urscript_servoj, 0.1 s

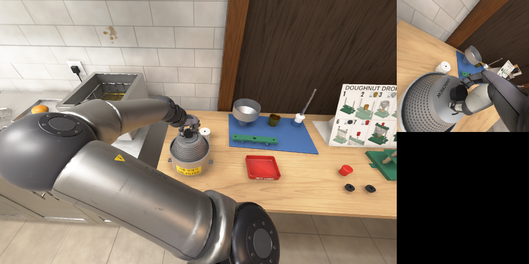R joints 126 -18 -59 116 -148 31 -131, 342 -448 189, -1 0 -100, -31 -95 0, 32, tips 15 16 105, 21 61 106, 5 61 106, -8 36 47. Torso joints 831. Base. Head -61 45. Camera 90 -73 647, 35 -62 -71, -87 -49 0
servoj([2.2009, -0.3193, -1.0344, 2.0314, -2.5762, 0.5496, -2.2886])
rq_move(154)
set_thumb([0.015, 0.016, 0.105])
set_index([0.021, 0.061, 0.106])
set_middle([0.005, 0.061, 0.106])
set_ring([-0.008, 0.036, 0.047])
set_torso([0.831])
set_base([0.000, 0.000, 0.0000])
set_head([-1.0586, 0.7841])

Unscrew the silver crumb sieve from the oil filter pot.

servoj([1.9976, -0.3056, -1.1923, 1.8257, -2.5670, 0.9732, -1.8623])
rq_move(135)
set_thumb([0.014, 0.013, 0.105])
set_index([0.020, 0.065, 0.106])
set_middle([0.005, 0.065, 0.106])
set_base([0.000, 0.000, -0.0001])
